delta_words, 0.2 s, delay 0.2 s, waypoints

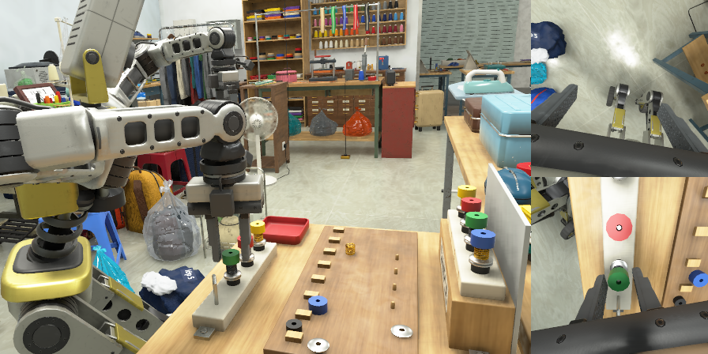R -71 301 632, 0 100 0, 100 0 -8, 35. L -119 165 1263, 0 100 0, 38 0 -92, 110. Base. Camera 377, -2 27 96, 100 6 0

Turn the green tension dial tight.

R right 0 ccw 52 L up 1 B500500500
